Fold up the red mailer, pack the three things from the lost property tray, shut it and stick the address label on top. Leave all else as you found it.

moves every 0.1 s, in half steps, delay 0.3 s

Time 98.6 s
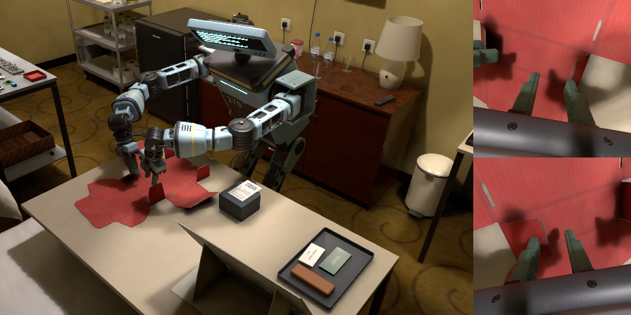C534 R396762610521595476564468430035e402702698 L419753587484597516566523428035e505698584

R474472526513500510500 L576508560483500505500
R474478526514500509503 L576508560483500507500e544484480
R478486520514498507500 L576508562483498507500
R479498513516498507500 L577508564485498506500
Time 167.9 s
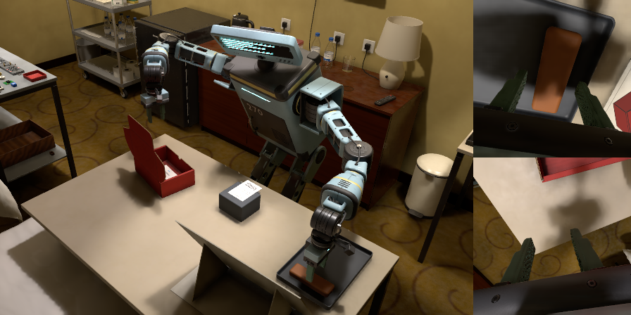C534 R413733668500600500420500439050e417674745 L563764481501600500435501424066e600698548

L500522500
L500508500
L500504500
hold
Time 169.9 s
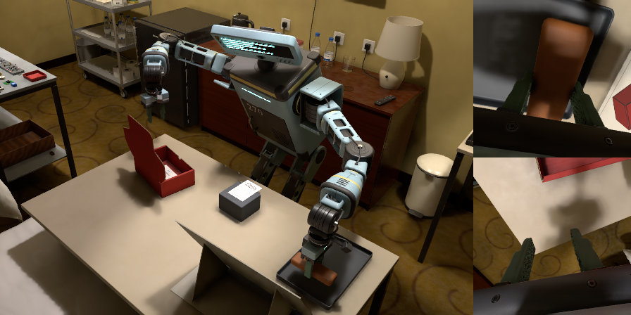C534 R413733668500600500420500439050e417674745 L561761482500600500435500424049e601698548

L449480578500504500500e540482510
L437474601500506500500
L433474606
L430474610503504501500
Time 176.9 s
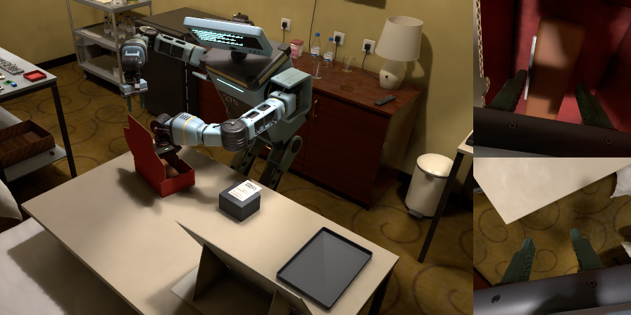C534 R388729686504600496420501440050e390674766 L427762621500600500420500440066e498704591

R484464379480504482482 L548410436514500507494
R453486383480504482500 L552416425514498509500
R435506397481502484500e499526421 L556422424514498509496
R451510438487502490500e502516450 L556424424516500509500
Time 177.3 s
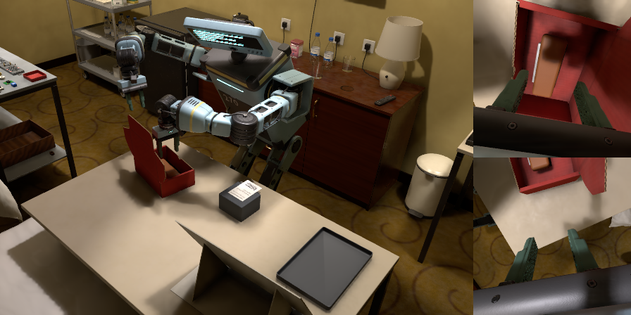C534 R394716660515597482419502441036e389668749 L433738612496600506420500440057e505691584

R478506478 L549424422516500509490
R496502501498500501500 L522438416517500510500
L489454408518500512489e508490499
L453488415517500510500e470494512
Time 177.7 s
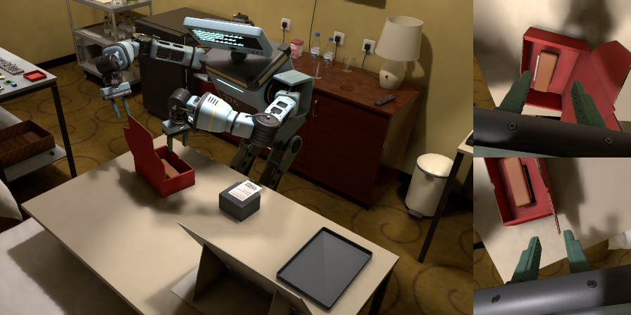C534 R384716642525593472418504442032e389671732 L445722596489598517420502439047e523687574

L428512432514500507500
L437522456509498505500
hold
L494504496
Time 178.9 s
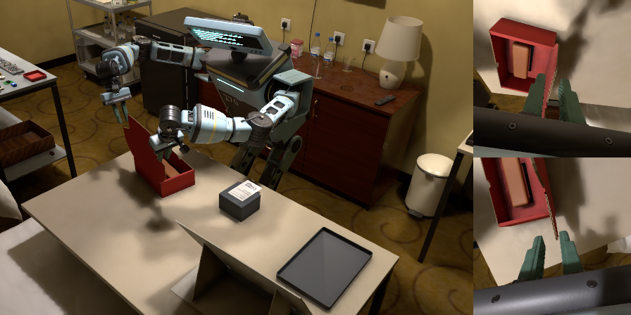C534 R384723640525593473421504439021e389673730 L433723576480593532421503439019e517688577

hold
R501500502498500501497 L500500500500500500497
hold
R500500500500500500497 L500500500500500500497
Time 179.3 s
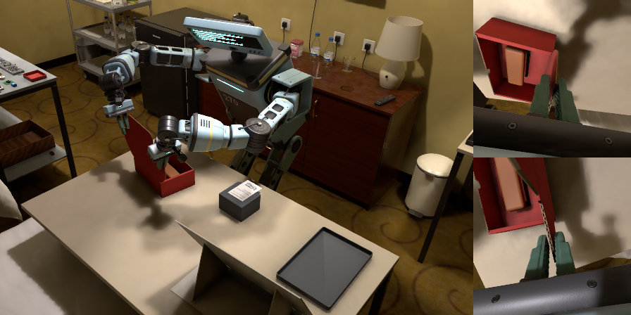C534 R387732637526593473422504438010e388679727 L430732579480593532421503439009e516695577

hold
hold
R503500501500514500500 L505500502500484500504e520494490
R508498503501536502500 L512500508497460499500
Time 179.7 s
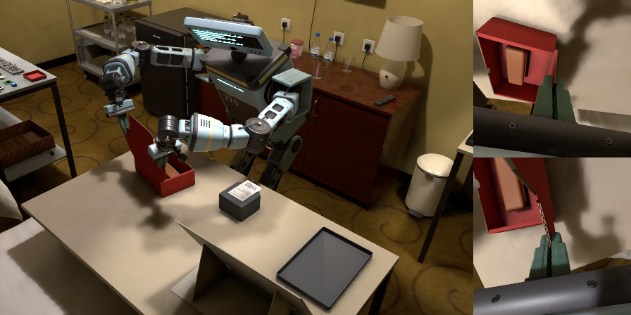C534 R387732637526593472422503438002e388679727 L430732579480593532421503439002e516695577

R514498503501552502504 L519500514497444499500
R516498502501556502500e502470527 L519500516497438499500
R516498502501554502500e506464519 L516500519498438501500
R517498500499554503500 L514500520500438500500
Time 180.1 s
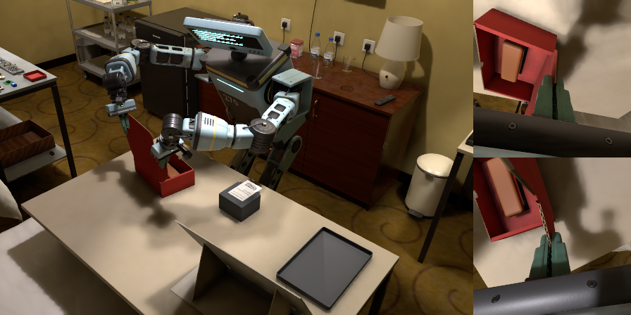C534 R388732637520593469412503452002e388678730 L432732580474593526434503425002e520694575

R519500499499556503500 L513502521500440500500
R519500499499556503500 L513502521498440501500
R518500497499556503500 L511502523498438501500
R519500494497556503500 L508504525499438503500
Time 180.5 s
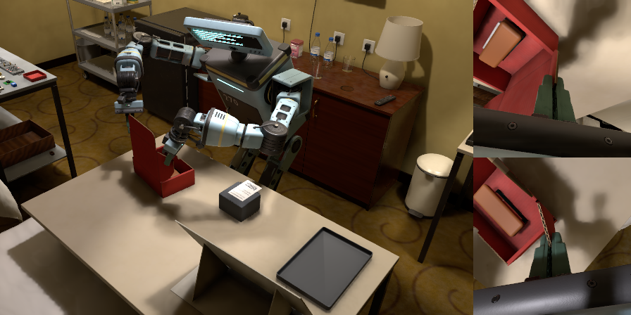C534 R392732638504593463400501491002e389671734 L435732584464593510474501403002e530694572

R519502494495558504500 L505504524497438503500e484486504
R519502493494558502500e521466466 L504504522498438505500
R521502494491556504500 L503506525499438507500
R525506497488556507500 L503508525496440512500
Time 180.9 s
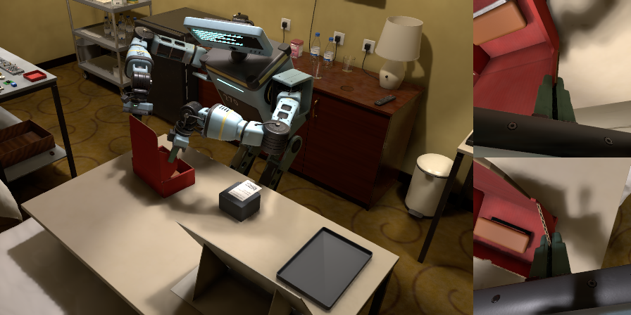C534 R396732637487592463405499531003e391665732 L437732589461592491519499402003e532693571

R526508500482554509500 L503512525491446516500
R524508501480548510500 L504512522490452519500
R522514506476538516500 L508518520488462524500
R522520513472526522500 L514524520481476529500
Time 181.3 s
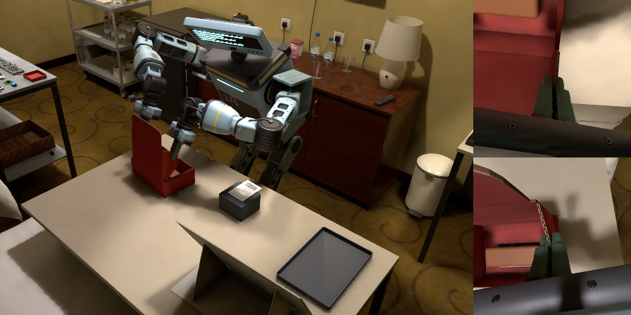C534 R401733636468588465425499566003e395658724 L438733595462588471559499419003e527691573

R523526519473514524500 L521530520479486528500
R523530521476506520500 L523536519482494524500e503528501
R521534520482502514500 L524540518488498518500
R517536517488500507500e498526479 L521542515494500513500
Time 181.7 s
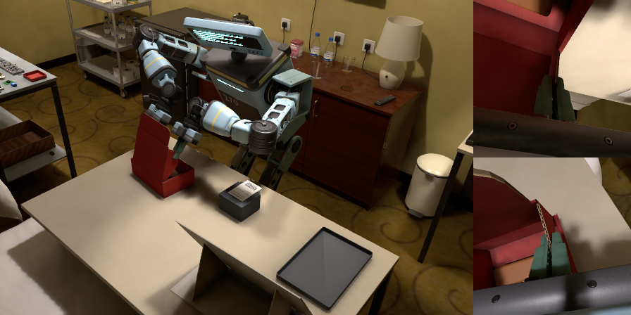C534 R406737637448575459441504581003e398658717 L440736600453574452575504434003e523694574

R511530513492500501500 L517536510500500506504
R505516507
R499506503501502497500
R498502501
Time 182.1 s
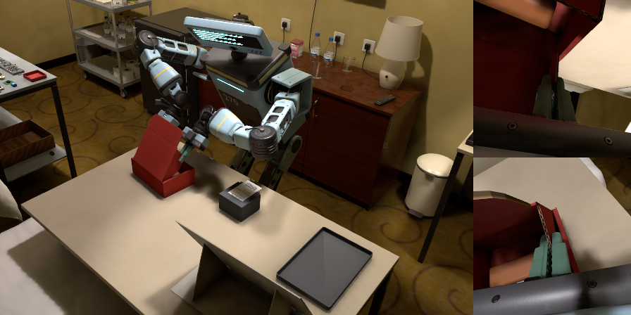C534 R411743641440563450441508580003e398663712 L444743604444562446574509433004e524700574

hold
hold
R498502501501502497490 L503506497501498497518
L504506494501498497539
L504504494
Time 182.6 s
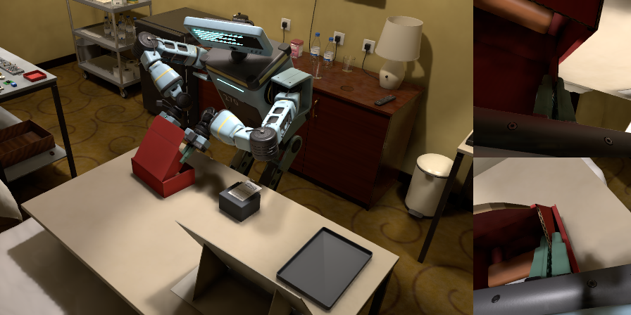C534 R411744641440562449441509580002e398664711 L444744604443562446574510433003e524702574

L506500498501500497500
L515496511508502493500
L525492525514500486500
L532490532518500480500e497482499
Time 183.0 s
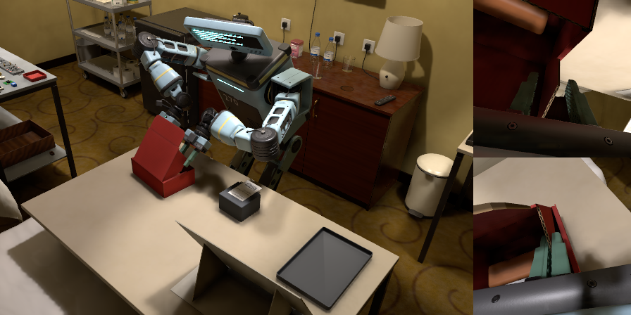C534 R411744641440563450441509580002e398664711 L445745603444563446575509434043e525702574

L533490530518500480500
L535492507516500485500
L536492481507506486505
L529468460489532477500
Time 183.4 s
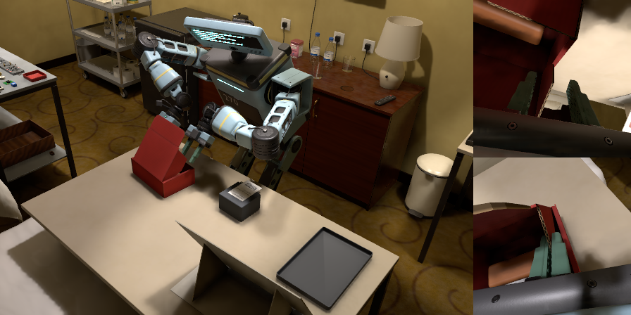C534 R411744641440563450441509580002e398664711 L451743608452574453575507434042e525700574

L521442451471560466503
L508430456466574462500e554428489
L494432464463578461500e537432496
L482434471463578461500e514438503
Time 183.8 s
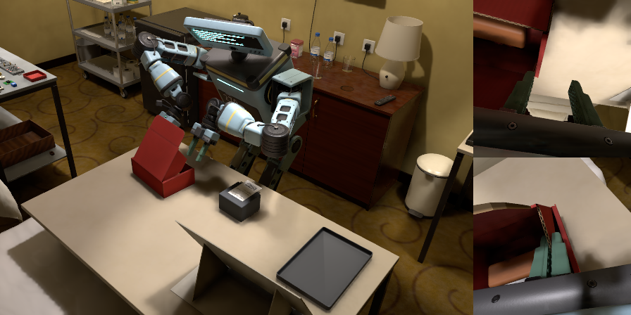C534 R411744641440563450441509581002e398664711 L458738603457580458564495424050e533695571

L470436480462578459500
L460438492463578461500
L448442506461578462500
L428458535465570467500e424454530
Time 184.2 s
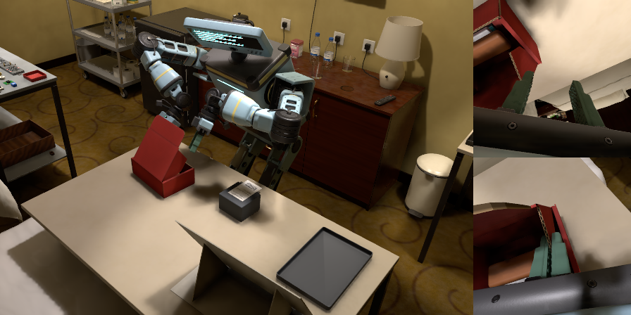C534 R411744641440563450441509581002e398664711 L456723596457581461508460409050e541681570

L410474566471560471500e395458544
L407492591482538481500e384470555
L420506596492516490500e392484558
L458510566
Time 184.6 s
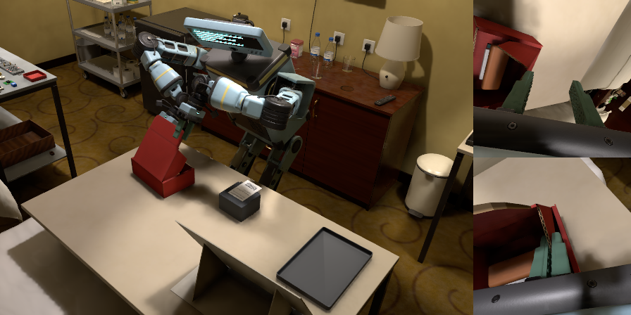C534 R411744641440563450441509581002e398664711 L443713600458583462450444434050e532671574

R498502501499500498519 L492512529498500501500
R498502501 L506508504
R497502503
hold
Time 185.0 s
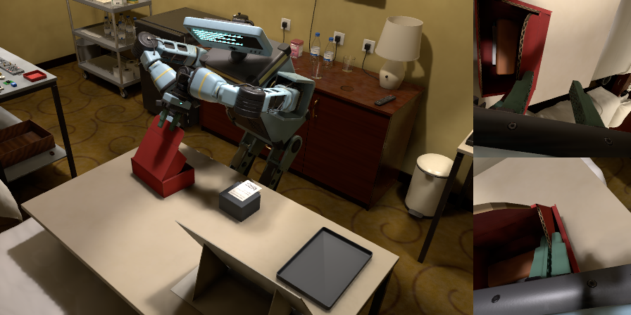C534 R411744642441563450441509580002e398664711 L430713616460583462439445444050e510667585

R500500500
hold
hold
hold
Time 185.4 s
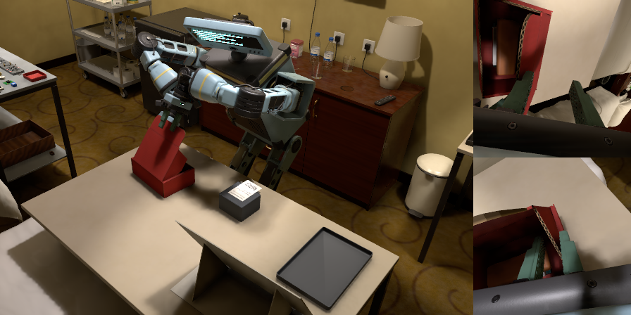C534 R410744642441563450441509580021e397664712 L431714616459583462439444444050e510667585

hold
hold
hold
L503500501
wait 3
R498500501500500500521
R500500504502500499500
R513496516508500493500
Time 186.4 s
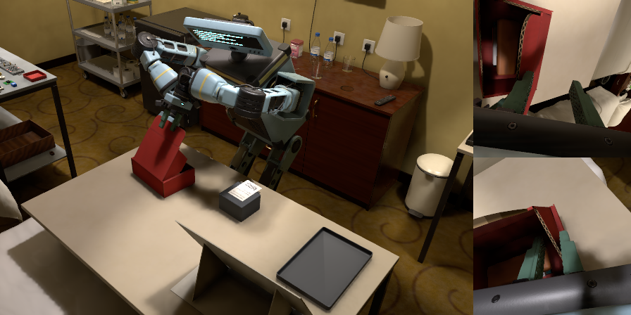C534 R410744642441563450441509580021e397664712 L431714617459583462439444444049e510667585

R527492526514500486500e502474516
R534490532517500483500e505470517
R532490532518500480500e503474523
R510494535515500483500e493486537
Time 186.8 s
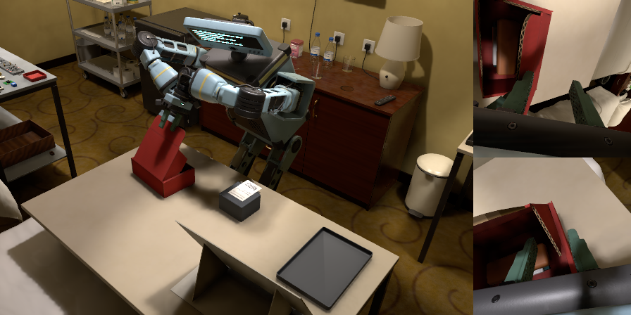C534 R412744644443567452442509581042e397664713 L431714617459583462439444444049e510667585

R486498536512496487493e478506558 L500502500
R479506528513472484500e468516588
R481512518513448480500e469516607
R484514515511440478494e485502597
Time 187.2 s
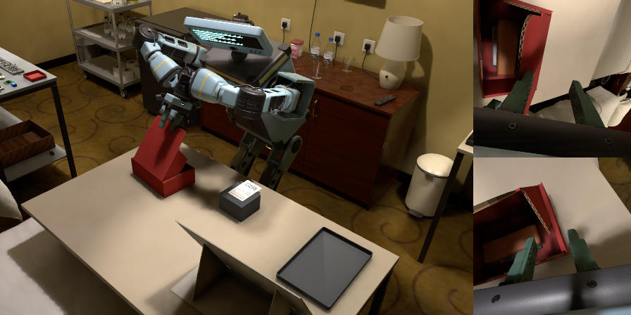C534 R416742651452578460442506581042e397658719 L431714617459583462439444444049e510667585

R489512511507444480500e495492575
R492508507506452483500
R493508509505454485494
R492510507497454488500e484546552
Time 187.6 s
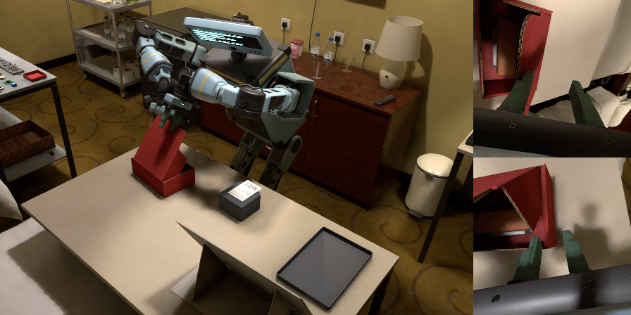C534 R413744656480587455419511557029e392661738 L431714617459583462439444444050e510667585

R493512505489452489500e478574558
R493514505484450491500e481586559
R496512501476452494496e487586555
R499512498468456495500e494592554 Le500500500
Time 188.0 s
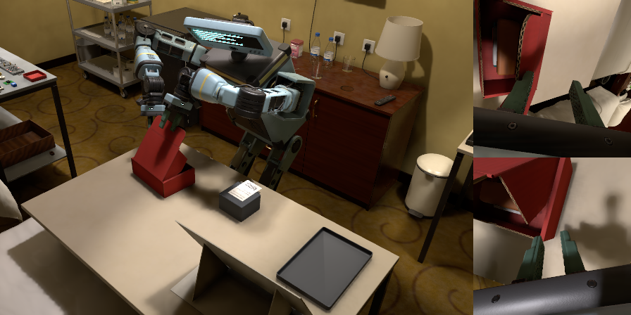C534 R412746657505588452406520527023e390664749 L431714617459583462439444444049e510667585

R500512496462458496500e500592548
R500512496458460497497e506592541
R500510494456464498500e510590535
R500510494456466498500e513588527
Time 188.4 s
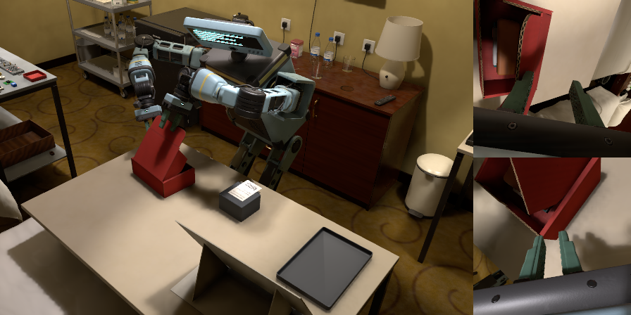C534 R411748657527576441404526490019e387683761 L431714617459583462439444444050e510667585

R502510495455468496496e516584517
R505510496454468497500
R505510496452468498500
R505510496450466498500
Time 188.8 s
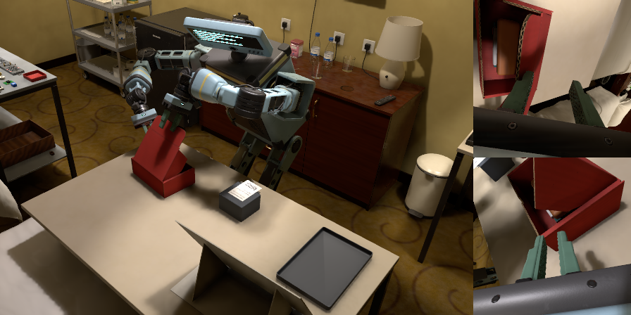C534 R411750655546555430411520458012e389702768 L431714617459583462439444444050e510667585

R520508479461474498500
R544506453
R544510453496498500500
R523520478
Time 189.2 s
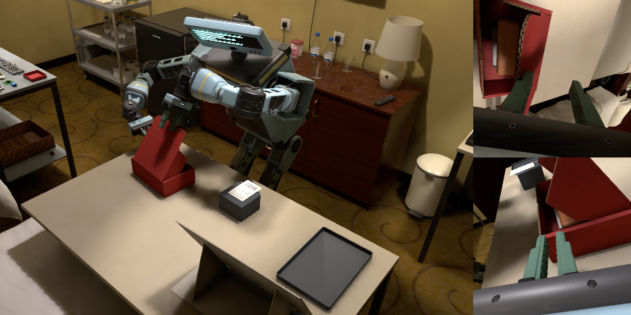C534 R412753654563529428424503435012e392718768 L431714617459583462439444444049e510667585

R506522498
hold
hold
L503504503
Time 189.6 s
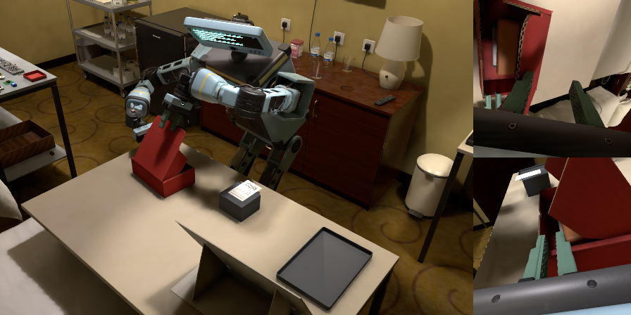C534 R418754647565525429426500433012e393724761 L431714617459583462439444444049e510667585

L519522520
L534540538500498500500
L534550538
L525552525
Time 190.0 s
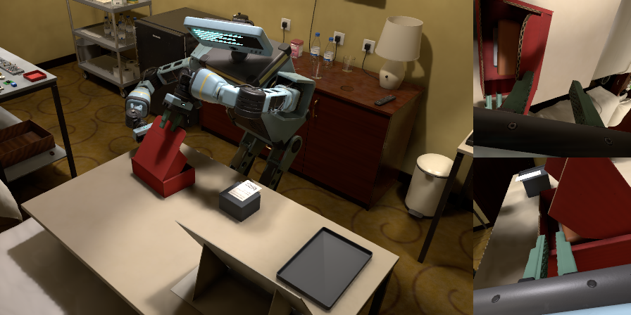C534 R418754647565524428426499433012e393725761 L432715617459583462439444444049e510667585

L511558511
L498564501
L487560490e492528497
L480552482e495526498
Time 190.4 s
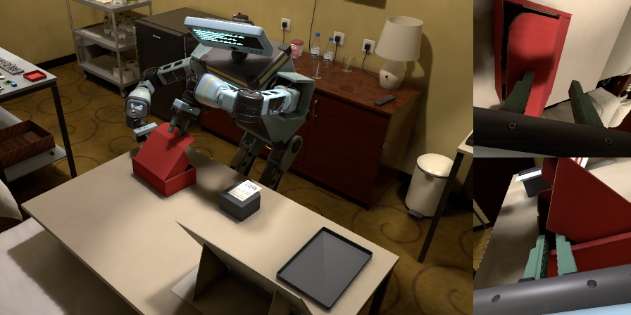C534 R419754647565524428426499433012e393725761 L438725624459582461440443444048e509671585

L473538474e499518496
L468528469502500499481
L469514471
L476506477500500500466
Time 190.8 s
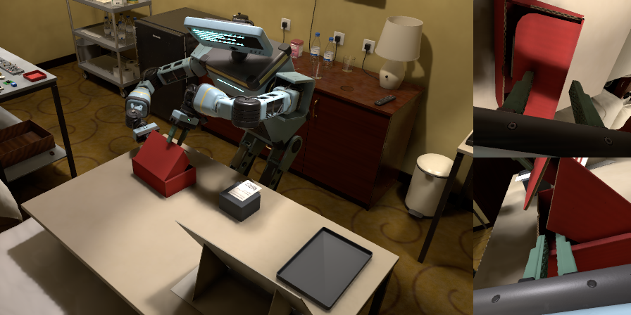C534 R419754647565524428426499433012e393725760 L436735622459583462439444443049e507676584

L480498482
L483494485
L489494489
hold
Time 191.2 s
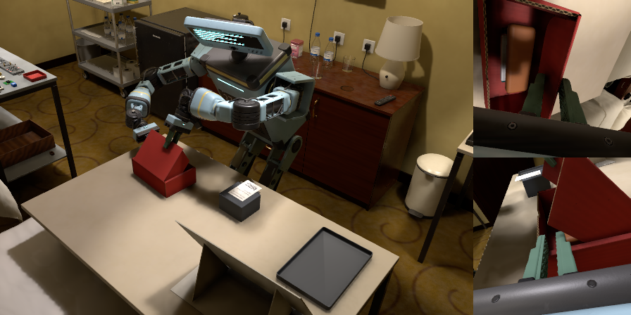C534 R419754647565525428426499433012e393725760 L431737617459583462440444443015e507678584

hold
L496502495
R499512503
R501502504504496500500
R497488510503492501500
R475482534 L496502495
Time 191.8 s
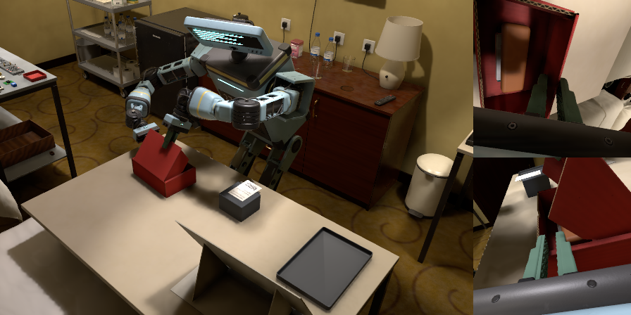C534 R419754647565525428426499433012e393725761 L430736616459583462439444443014e507678584

R452480552e498472538 L499504498500498500503
R462490541 L511514506
L524528516498496501507
L528538521
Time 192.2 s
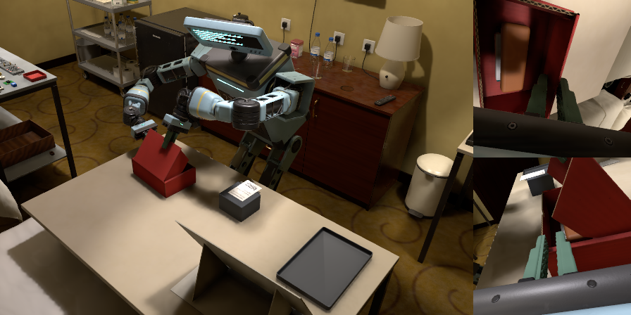C534 R415752652567526431428500430012e393723762 L429736616459583462439444443014e507678584

L526544522501498497506
L523544521504500494500
L519542516508500493509
L517536515517500483500e501512497
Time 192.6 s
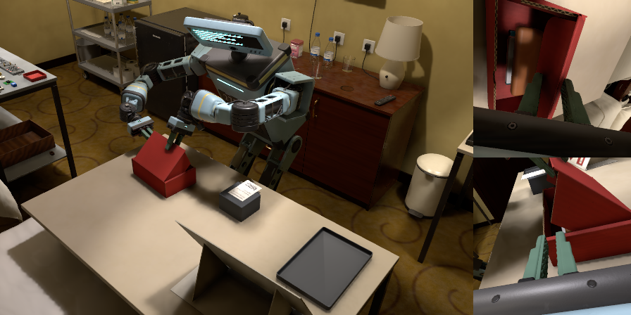C534 R412751655567526431428500430012e393720766 L434741619459583461441444442033e507680584

L517530515528500472506
L514526514537500464500
R498498501504504499516 L513524512541500458500
R489478504518520497500 L508520510535500464500
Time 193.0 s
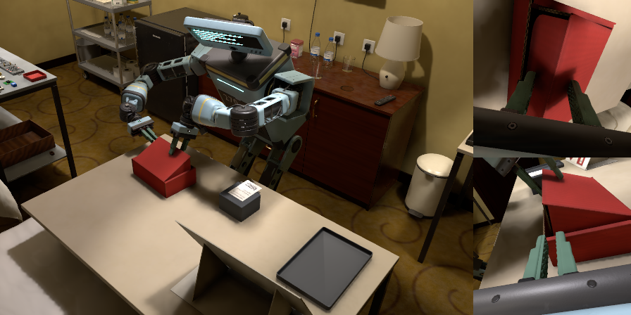C534 R412751655567526431428500430012e393720766 L438749623468589468436455438050e506684584

R478458511535536495500 L505520507526500474500
R472450516542544492509 L504520505519500482500
R465458514540544493500 L501518502511500489500
R461466511540542493500 L500516500
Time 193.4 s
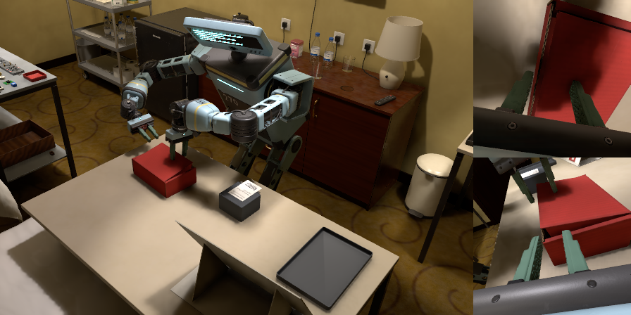C534 R410748655561531427422507438028e392717768 L440753625493600493429490431051e506689583

R452474508542544492500 L503496497506492498497
R439488505544548491500 L509462490514480497500
R429496505546550490500 L515440483521470498496e534480478
R420498504550554491497 L523454478529456497500e552492468
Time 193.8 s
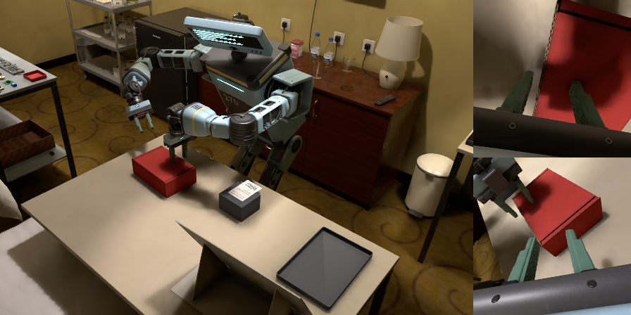C534 R403739658539552424408526471037e392702776 L441756626500600500429500430051e505693584

R410500506554558489496 L530478473538442493500e569516462
R406502507556562490500 L532492468545434493500e581532461
R407500509558564490500 L529492465545432493495e585532464
R411498510558562490500e484456405 L529492465545432493500e591530470
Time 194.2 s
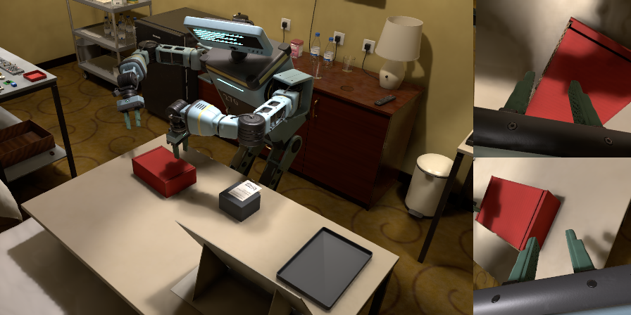C534 R387738660516575436407534517033e390693772 L445747622500598518450515415046e512690579

R415500513558562488496e492460393 L530494467545434493500e594532476
R422494510552556490500e499466390 L523490467539440495500e586524483
R431500510550552491500e507480387 L522496470536444494500e577520489
R451500507536538494500 L522492468536444494495
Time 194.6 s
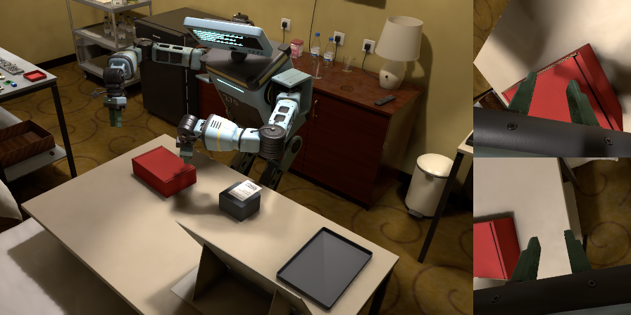C534 R367738662500595469430522568029e386685756 L451745615488588547498547412041e530697572

R477500503518518497500 L524492463541440494500
R496502501 L525492460543436494500
L526492457543434494500
L525490455543434494496
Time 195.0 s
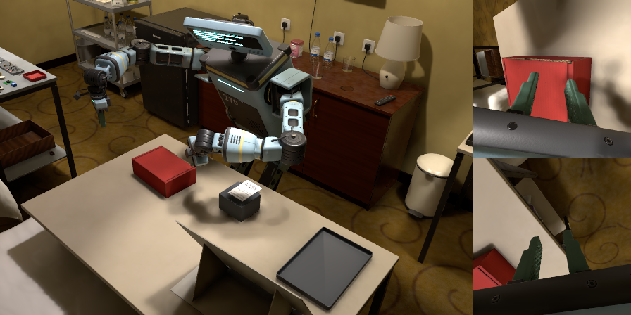C534 R353738663499600499457500590029e387679734 L456744608468573560535568435036e548702569

L525492454545432493500e588496516
L525492454545434493500e585490520
L528494450543434494500e578488523
L523498461533448496500
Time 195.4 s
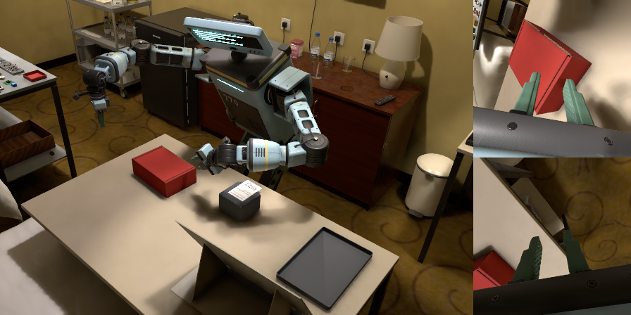C534 R353738664500600500457500590029e387679732 L462742599441556558559579484032e568705570

L510498483515476500500
L501500497504494500497
hold
hold
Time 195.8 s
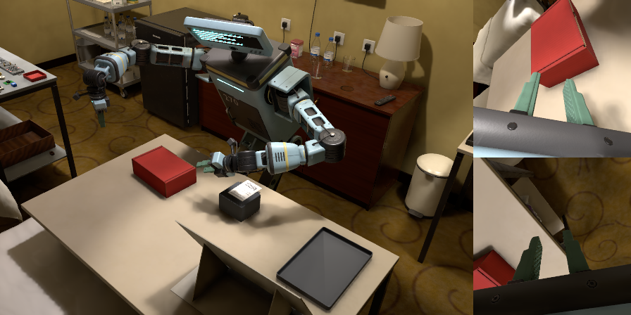C534 R353738664500600500457500590029e387679732 L467741590422545543559574531032e584702575

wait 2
B498501504
B492501517
B483502534
B475503549
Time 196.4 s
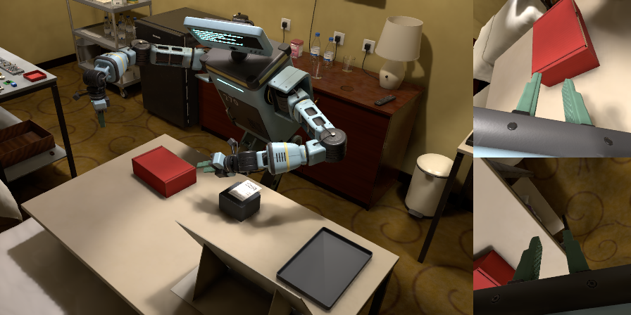C534 R353738664500600500457500590029e387679732 L467740590421545543559574531029e585702575

B470504560
B468504565
B468503564
B471503558
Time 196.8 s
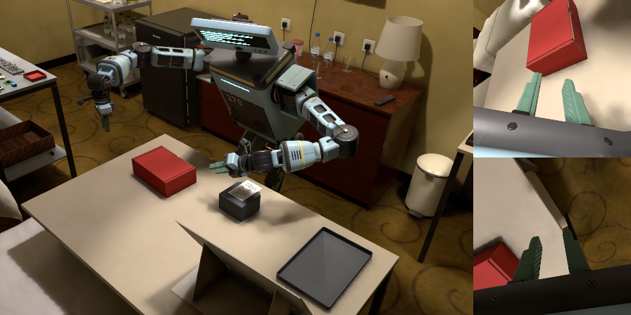C534 R363738652500600500449500586029e391679724 L482741589418545535556574537029e602702585

B477503546
B486502530
B494501513
hold
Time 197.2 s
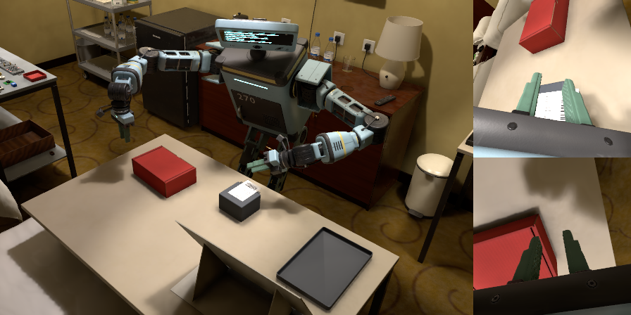C534 R388738632500600500434500575029e401679707 L517740592413545519548574546029e635702610

hold
hold
hold
hold
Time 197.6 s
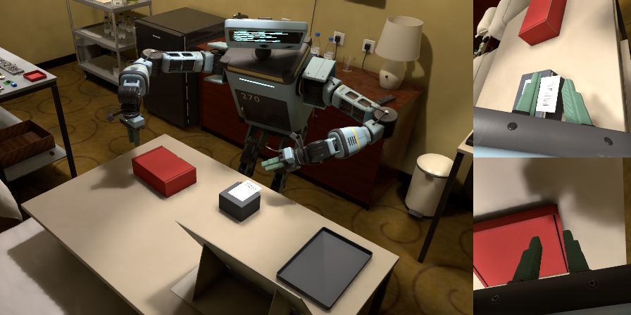C534 R395738626500600500430499571029e405679702 L526740594412545514546574549029e644702619

hold
hold
L496526498487500513500
L494552496473502525500
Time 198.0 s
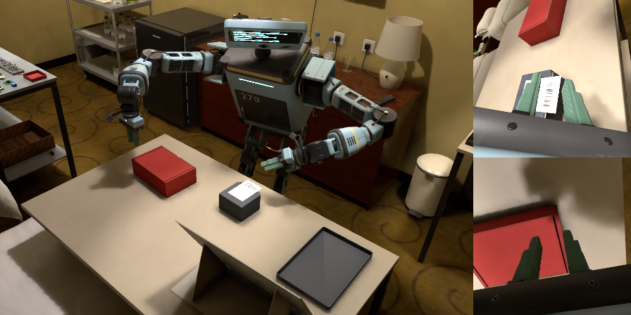C534 R395738626500600500430500571029e405679702 L526740594412545515546574549029e643702619

L492566496469502529500
L492560494469500527500
L481552481475498521500
L468534465485500515494e466568498
